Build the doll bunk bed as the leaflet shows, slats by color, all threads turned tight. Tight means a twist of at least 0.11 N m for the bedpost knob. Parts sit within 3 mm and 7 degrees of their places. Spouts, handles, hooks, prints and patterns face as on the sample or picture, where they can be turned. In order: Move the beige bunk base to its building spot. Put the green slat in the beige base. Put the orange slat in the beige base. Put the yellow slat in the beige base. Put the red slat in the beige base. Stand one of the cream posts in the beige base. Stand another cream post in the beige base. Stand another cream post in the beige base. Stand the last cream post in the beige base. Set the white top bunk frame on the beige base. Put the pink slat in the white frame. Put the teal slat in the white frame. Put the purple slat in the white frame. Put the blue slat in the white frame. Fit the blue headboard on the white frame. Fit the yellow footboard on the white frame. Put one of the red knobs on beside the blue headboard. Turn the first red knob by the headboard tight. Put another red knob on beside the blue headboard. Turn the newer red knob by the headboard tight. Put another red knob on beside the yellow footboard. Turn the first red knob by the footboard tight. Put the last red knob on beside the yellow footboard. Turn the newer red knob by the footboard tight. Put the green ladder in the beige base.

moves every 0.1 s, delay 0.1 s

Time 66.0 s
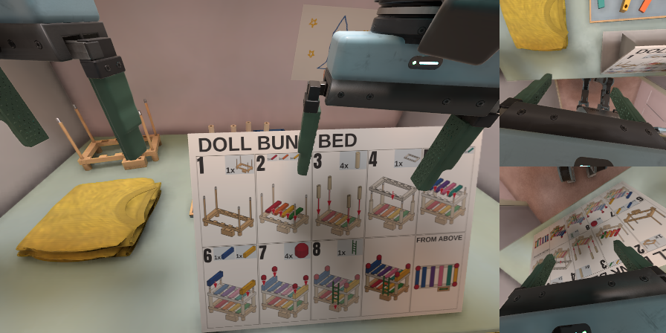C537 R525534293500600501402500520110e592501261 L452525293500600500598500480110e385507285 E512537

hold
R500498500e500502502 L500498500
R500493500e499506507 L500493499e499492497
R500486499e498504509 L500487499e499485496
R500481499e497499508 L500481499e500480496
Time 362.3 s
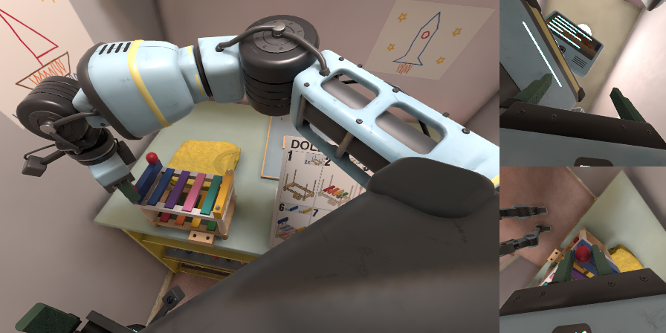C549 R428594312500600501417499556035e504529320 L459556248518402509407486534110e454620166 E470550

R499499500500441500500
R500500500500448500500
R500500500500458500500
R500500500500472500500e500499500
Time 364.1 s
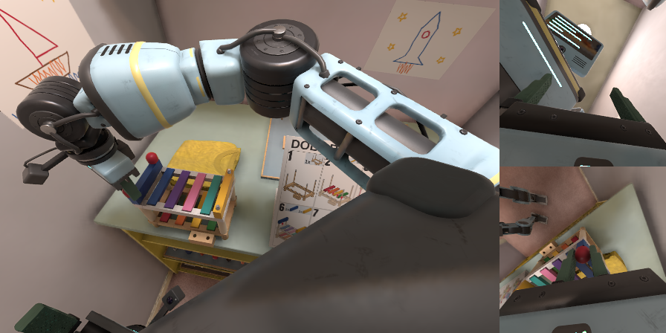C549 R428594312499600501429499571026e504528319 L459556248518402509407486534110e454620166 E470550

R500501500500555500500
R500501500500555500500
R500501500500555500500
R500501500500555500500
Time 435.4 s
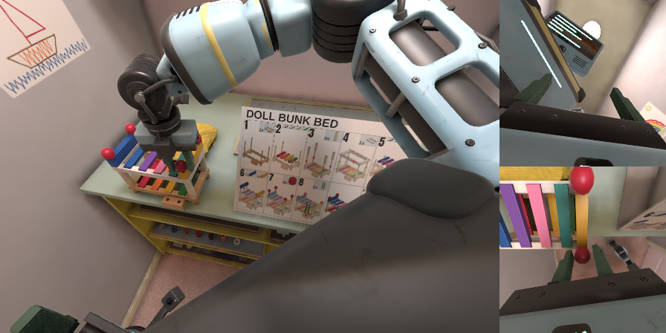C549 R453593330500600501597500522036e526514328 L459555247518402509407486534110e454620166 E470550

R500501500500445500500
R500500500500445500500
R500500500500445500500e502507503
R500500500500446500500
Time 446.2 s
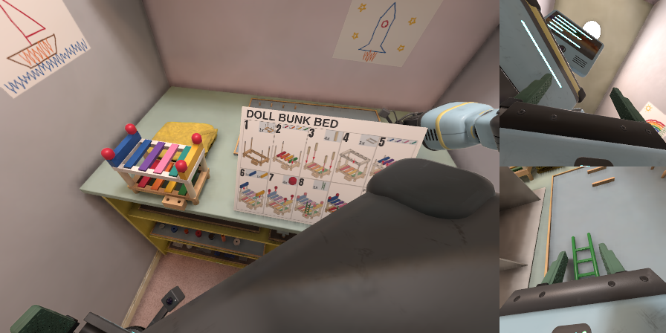C549 R581629383420558515518499598059e613552313 L459555247518402509407486534110e455620166 E470550

R493504501
hold
R500500500
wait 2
R500501500
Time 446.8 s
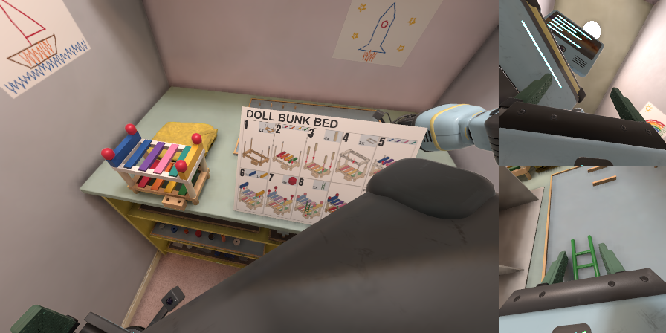C549 R579630383420558515518499598059e612552314 L459555247518402509407486534110e455620166 E470550

R500503500
R500504500
R500503500
R500500500
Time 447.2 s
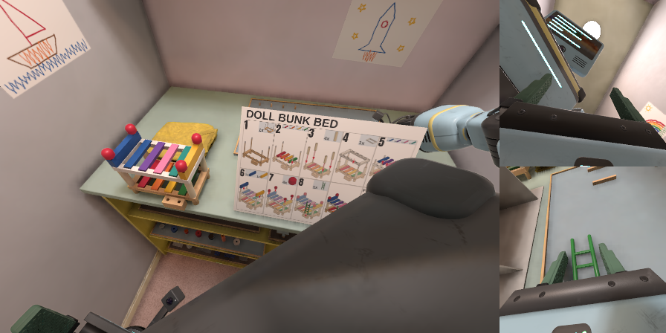C549 R579631383420558515518499598059e611553314 L459555247518402509407486534110e455620166 E470550

hold
hold
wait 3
R500500500500500500460
R500500500500500500460
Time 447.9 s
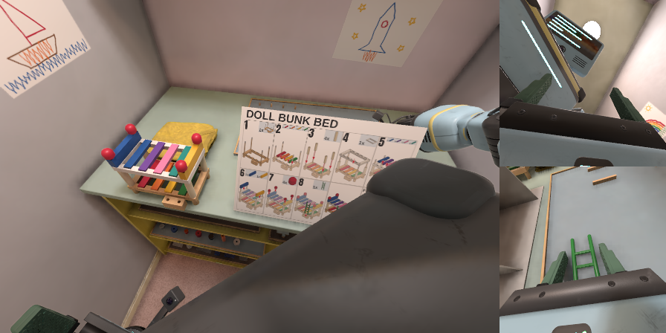C549 R579631383420558515518499598059e612553314 L459555247518402509407486534110e455620166 E470550

R500500500500500500460
R500500500500500500460
R500500500500500500490
R500500500500500500490
R500500500500500500490
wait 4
R500486500
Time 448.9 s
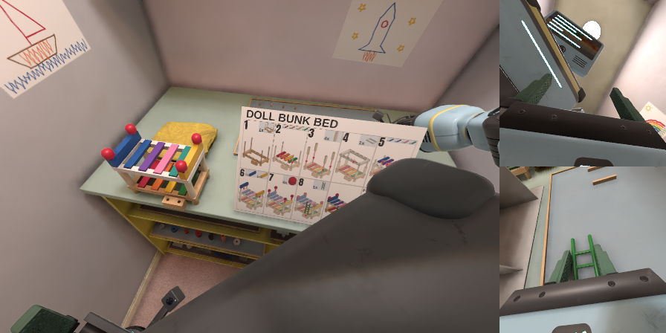C549 R579631383420558515518499598043e612553314 L459555247518402509407486534110e455620166 E470550

R500470500
R501453500
R500442499
R500436500
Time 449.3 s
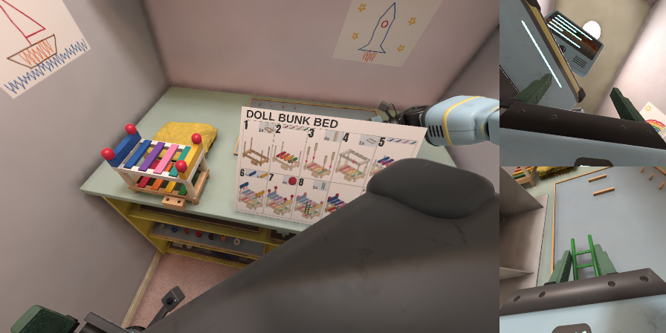C549 R579616383420558516518499598043e620545306 L459555247518402509407486534110e455620166 E470550

R499435500
R496436500501499500500
R491438501502499498500
R477445504505497495500
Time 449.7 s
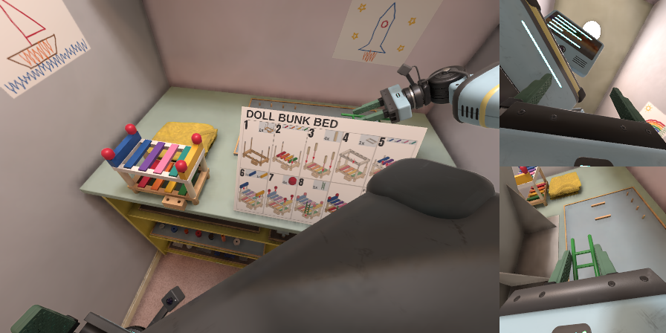C549 R578588383420558516518498598043e625542299 L459555247518402509407486534110e455620166 E470550

R462455506509496492500
R448472508512494490500
R441486509514493488500
R437496509515492487500
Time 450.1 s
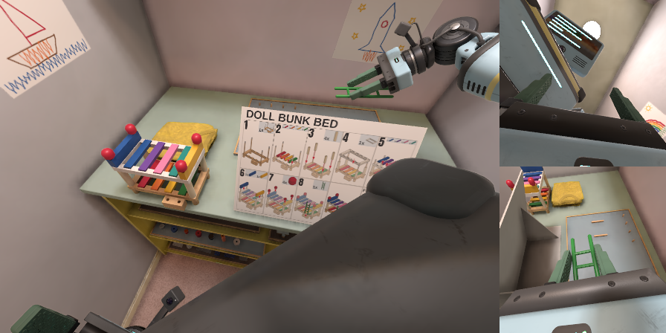C549 R560572386427566519510482598043e622540304 L459555247518402509407486534110e455620166 E470550

R437499509515492486500e479492528
R438501509514492486500e474488530
R438499508514491485500e467488532
R438501504514490484500e463489532
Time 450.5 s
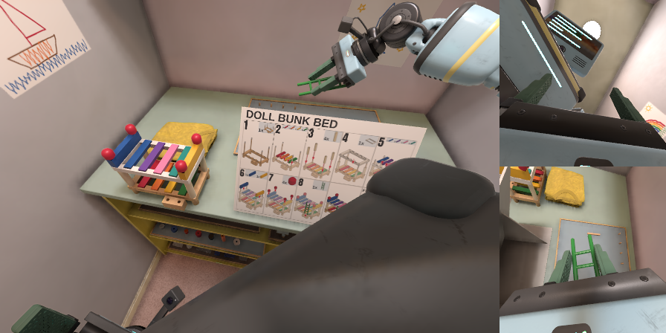C549 R533571390439575526492461592043e610536316 L459555247518402509407486534110e455620166 E470550

R438500500513490484500e460487530
R438500494513490483500e456484528
R439500489513489482500e453483525
R441498483513488482500e452482521
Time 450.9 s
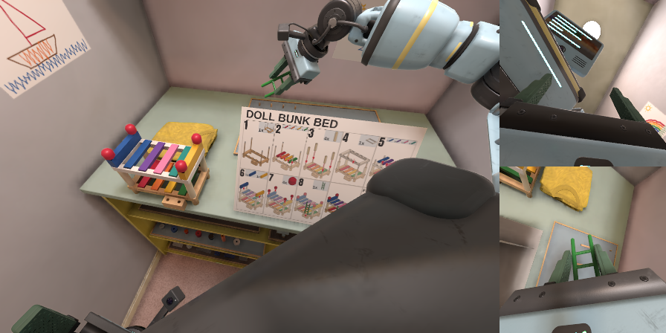C549 R506571389454582533467449579043e591530328 L459555247518402509407486534110e455620166 E470550

R443500477512488482500e447481518
R446500471510488481500
R449498466510488481500
R453500461509489481500
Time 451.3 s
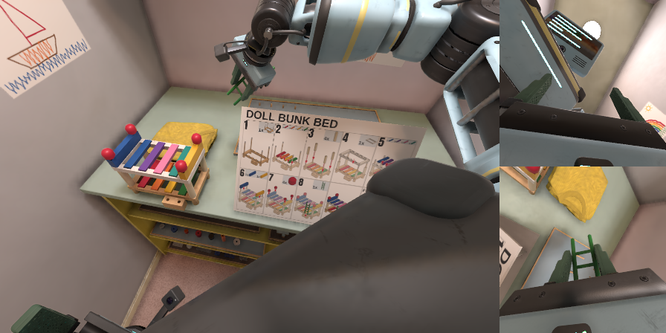C549 R481571379471586541439450562043e568522334 L459555247518402509407486534110e455620166 E470550

R456498457508489482500e442480500
R459498453507489482500e441480494
R461498451506489482500e439481489
R462500449505489481500
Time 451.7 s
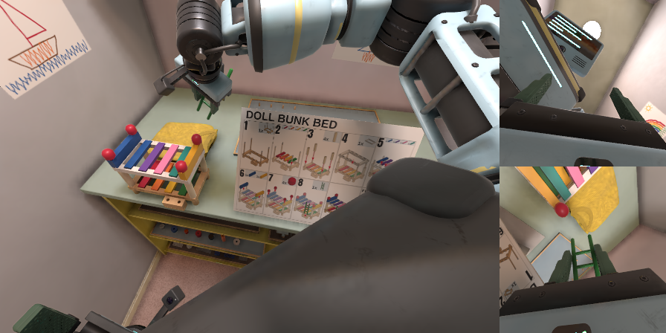C549 R463570359487587548418463545043e543513332 L460555247518402509407486534110e455620166 E470550

R462497450505489482500
R463505451504489482500
R464511453504490483500
R470527459503492485500
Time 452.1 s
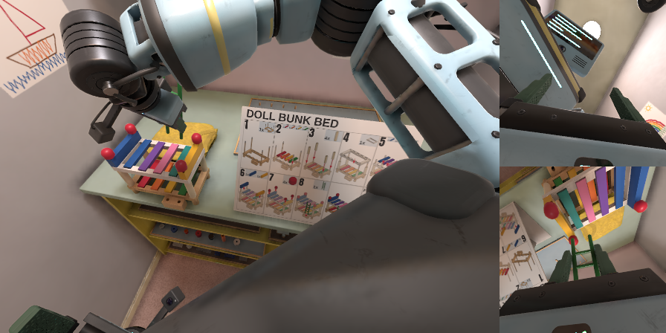C549 R446570338503584554405485529043e516511321 L460555247518402509407486534110e455620166 E470550

R476543468502493488500
R486556481501495493500
R494562492500498497500
R498564498
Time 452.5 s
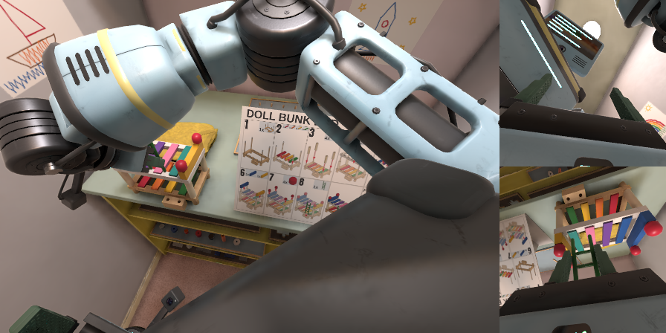C549 R438590326511582557402499520043e501523316 L460555247518402509407486534110e455620166 E470550

R499561499
R500548500
R500533500
R501516500
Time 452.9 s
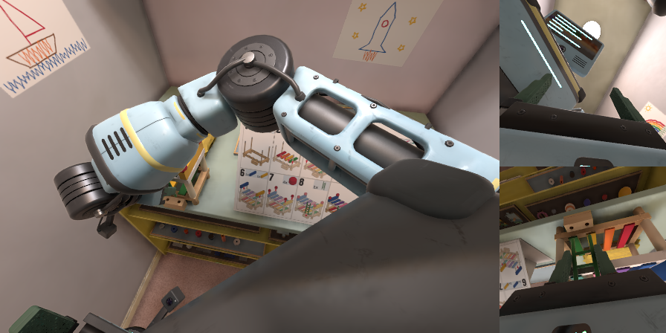C549 R438613326511582557402500520043e498536315 L460555247518402509407486534110e455620166 E470550

R501506500
R500500500
hold
hold
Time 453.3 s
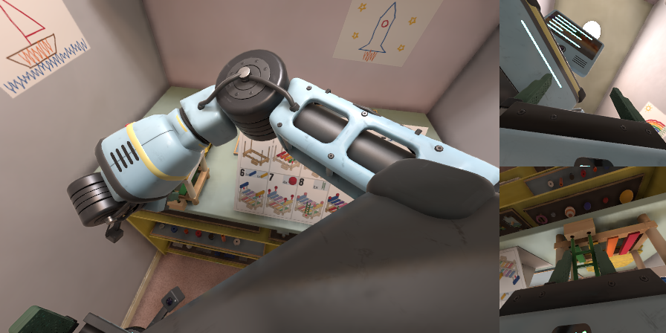C549 R438616326511582557402499520043e497537315 L460555247518402509407486534110e455620166 E470550

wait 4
R500501500
R500503501501499500500
R500504501
R500504500
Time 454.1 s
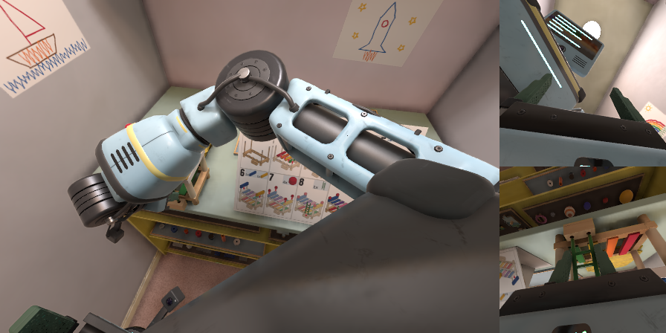C549 R438617326511581557402499519043e497537315 L460555247518402509407486534110e455620166 E470550

R500504500
R501504500
R501503500
R500502500
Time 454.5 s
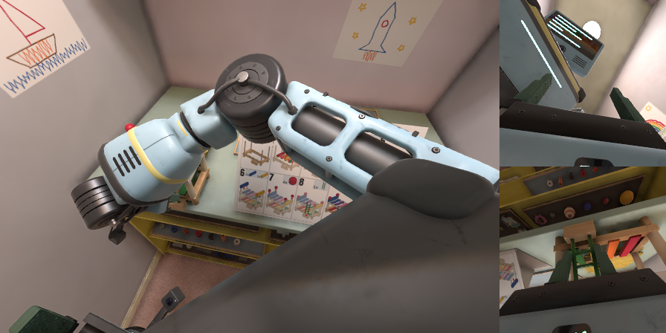C549 R438618326511581557402499519043e497538314 L460555247518402509407486534110e455620166 E470550

hold
hold
hold
R500506500
R500511500
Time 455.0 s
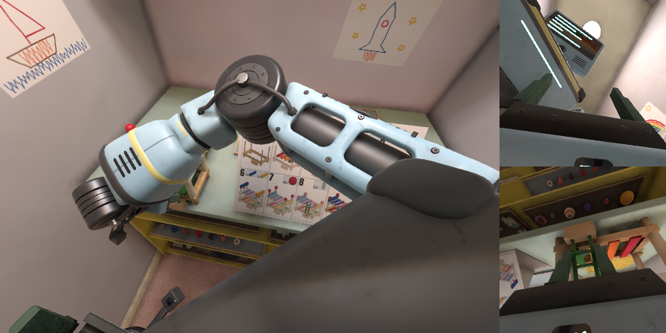C549 R438619326511581557402499519043e497539314 L460555247518402509407486534110e455620166 E470550

R500512500
R500509499
R500505499
hold
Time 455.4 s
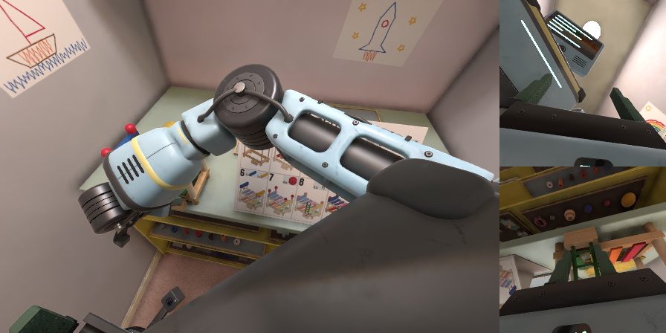C549 R438623326511581557402499519043e496542314 L460555247518402509407486534110e455620166 E470550

hold
R500501500500500500510
hold
hold
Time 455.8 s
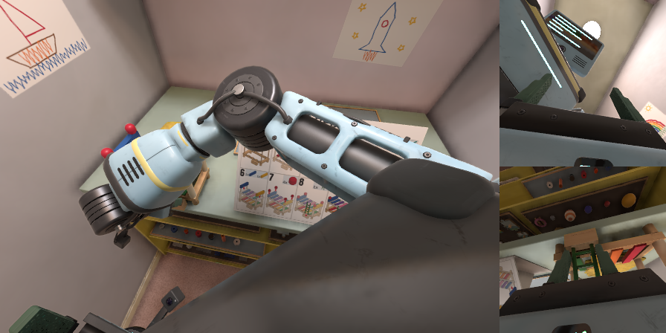C549 R438623326511581557402500519053e496542314 L460555247518402509407486534110e455620166 E470550

R500499501
hold
hold
hold
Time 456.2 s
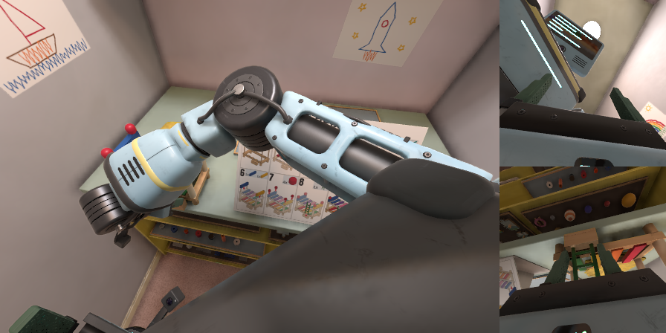C549 R438623326511581557402499519053e496542314 L460555247518402509407486534110e455620166 E470550

hold
hold
R499490493
R497479487e495484495
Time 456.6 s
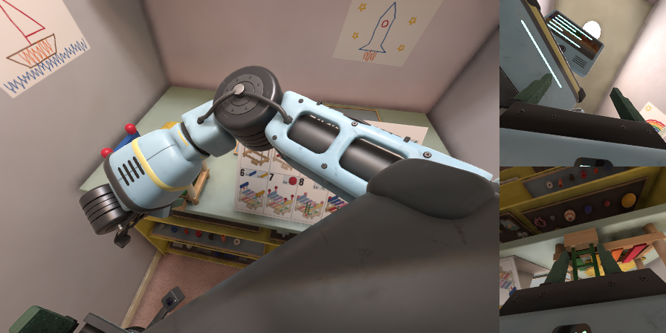C549 R438622325511581557402499519053e496541313 L460555247518402509407486534110e455620166 E470550

R496468484
R497461484
R498458485
R497458487
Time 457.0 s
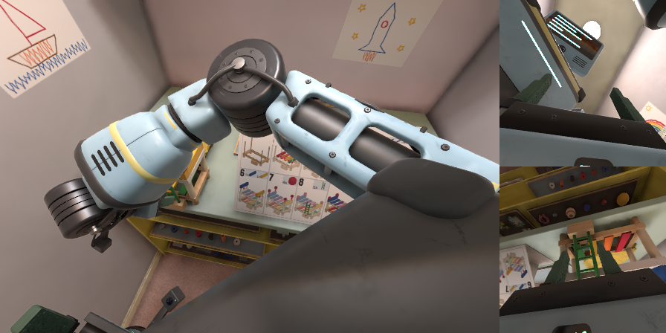C549 R436606318510581557402499519053e496530312 L459555247518402509407486534110e455620166 E470550

R498465489
R498474491
R499486496
hold
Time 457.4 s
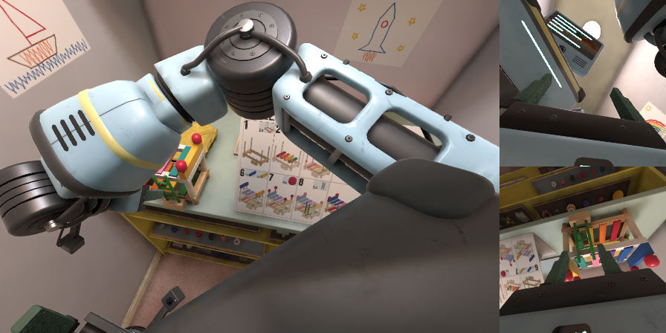C549 R435595315511581557402499519053e496524311 L459555247518402509407486534110e455620166 E470550

hold
hold
hold
hold
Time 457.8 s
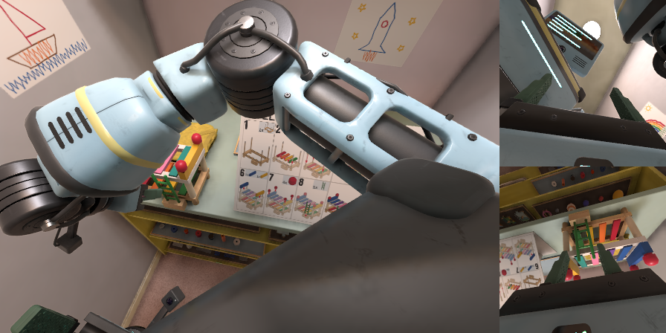C549 R435595315511581557402499519053e496524311 L459555247518402509407486534110e455620166 E470550

hold
hold
hold
hold
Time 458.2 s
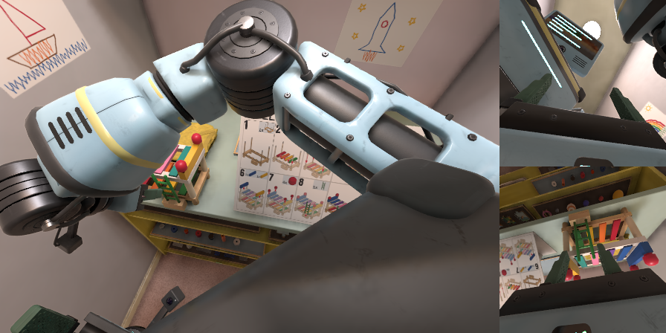C549 R435595315511581557402499519053e496524311 L459555247518402509407486534110e455620166 E470550

done
